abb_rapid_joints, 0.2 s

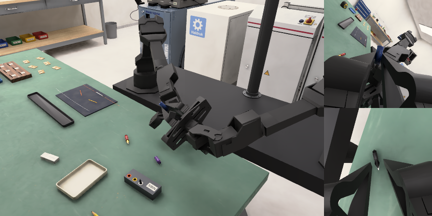R joints 52 35 78 30 61 99, 310 0 17, -26 37 -89, 86 50 -5, 22. L joints 32 41 63 90 74 111, 451 -9 209, -29 -95 -7, -80 20 57, 11. Camera 920 371 587, -65 -55 -53, -65 76 0
T_ROB_R: MoveAbsJ [52.4,35.5,78.3,29.8,61.2,99.4], vmax, fine, tool0;
T_ROB_R: g_MoveTo 22.0;
T_ROB_L: MoveAbsJ [32.3,40.9,63.3,89.7,74.1,110.8], vmax, fine, tool0;
T_ROB_L: g_MoveTo 11.1;

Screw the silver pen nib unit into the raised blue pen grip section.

T_ROB_R: MoveAbsJ [52.6,35.7,78.3,29.6,61.5,100.0], vmax, fine, tool0;
T_ROB_R: g_MoveTo 21.7;
T_ROB_L: g_MoveTo 7.1;
